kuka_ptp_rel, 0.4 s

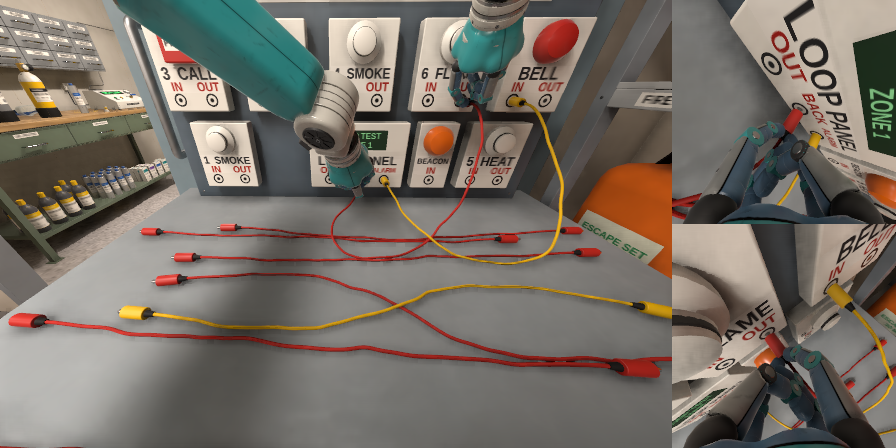R joints 113 47 -113 94 71 -64 -108, 613 -235 226, 61 -29 -74, -79 -18 -58, 0, tips 0 23 79, 8 0 124, 0 -6 96, -8 0 124. L joints 97 13 -114 69 50 -35 -60, 615 -45 65, 67 -26 -70, 75 21 63, 0, tips 0 -24 79, 8 0 124, 0 5 96, -8 0 124. Torso joints 470. Base. Head 0 32. Camera 165 0 246, 85 0 -53, 0 -100 0

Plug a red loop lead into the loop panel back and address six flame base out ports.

R: PTP_REL {A1 -0.82, A2 -0.94, A3 0.25, A4 -2.81, A5 0.55, A6 0.67, A7 -1.75}
R: SET_thumb({thumb_x 0.0, thumb_y 0.5, thumb_z 1.1})
R: SET_index({index_x 4.6, index_y 0.0, index_z 0.9})
R: SET_ring({ring_x -6.8, ring_y 0.0, ring_z 1.8})
L: PTP_REL {A1 -0.44, A2 -0.96, A3 -0.38, A4 -3.37, A5 2.76, A6 1.67, A7 -3.10}
L: SET_thumb({thumb_x 0.0, thumb_y -0.8, thumb_z 1.3})
L: SET_index({index_x 8.0, index_y 0.0, index_z 3.2})
L: SET_ring({ring_x -6.3, ring_y 0.0, ring_z 2.5})
